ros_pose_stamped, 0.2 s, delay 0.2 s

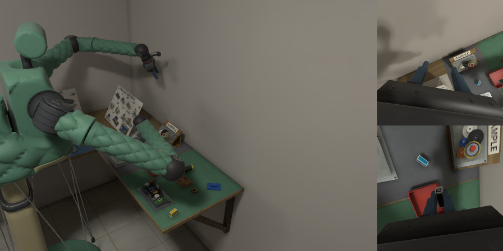R 659 -14 154, 41 16 -90, 91 4 42, 16. L 867 247 492, 52 0 -85, -54 -77 -33, 56. Base. Camera -128 -1397 1177, 54 68 -49, 80 -60 4
right_pose: {position: {x: 0.6593, y: -0.0137, z: 0.1542}, orientation: {x: 0.664, y: 0.713, z: 0.203, w: 0.095}}
right_gripper: {position: 0.0157}
left_pose: {position: {x: 0.8673, y: 0.2465, z: 0.4924}, orientation: {x: -0.905, y: 0.327, z: -0.255, w: 0.092}}
left_gripper: {position: 0.0558}
base: {forward: 0.0000, left: 0.0000, turn_left: 0.000}

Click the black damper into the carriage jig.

right_pose: {position: {x: 0.6073, y: -0.0937, z: 0.1500}, orientation: {x: 0.483, y: 0.858, z: 0.134, w: 0.116}}
right_gripper: {position: 0.0000}
left_pose: {position: {x: 0.8673, y: 0.2461, z: 0.4925}, orientation: {x: -0.906, y: 0.327, z: -0.255, w: 0.092}}
base: {forward: 0.0001, left: 0.0001, turn_left: 0.000}
